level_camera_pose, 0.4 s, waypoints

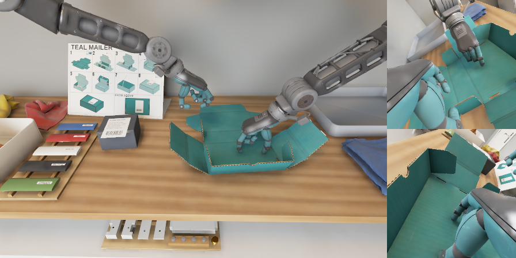R 182 454 554, -1 100 -1, -99 0 11, 40, tips 14 7 124, 15 82 125, 6 44 75, -10 40 66. L 2 351 645, 2 100 0, -99 2 -12, 19, tips 17 -23 105, 17 -69 106, 6 -44 74, -10 -40 65. Base. Camera 471, -1 55 83, 100 1 0
R546614389499600499401500511040t500500500i500500500m500500500r500500500 L501588411502600500401502488019t500500500i500500500m500500500r500500500 B500500500

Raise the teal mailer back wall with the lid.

R547617389502600499401502510048t499496500i501506500 L504600415500600499400500493012t500498501i500504501r500500501
